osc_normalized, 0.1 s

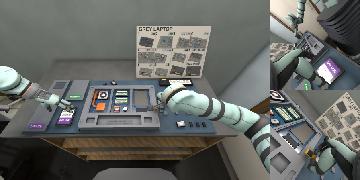R 421 -114 59, -11 0 -99, 99 0 -11, 6, tips 15 25 91, 15 51 91, 5 37 54. L 397 332 78, 1 0 -100, -1 100 0, 81, tips 13 8 104, 20 -86 105, 5 -87 105. Base. Head 0 43. Camera 139 1 526, 64 0 -77, 0 -100 0

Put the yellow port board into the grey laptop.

[0.001, 0.120, -0.001, -0.009, 0.026, -0.001, 1.00, 0.000, 0.000, 0.000, 0.000, 0.000, 0.000, 0.000, 0.000, 0.000, -0.001, 0.003, -0.001, 0.000, 0.000, 0.000, -1.00, 0.000, 0.000, 0.000, 0.000, 0.000, 0.000, 0.000, 0.000, 0.000, 0.000, 0.000, 0.000, 0.000, 0.000]
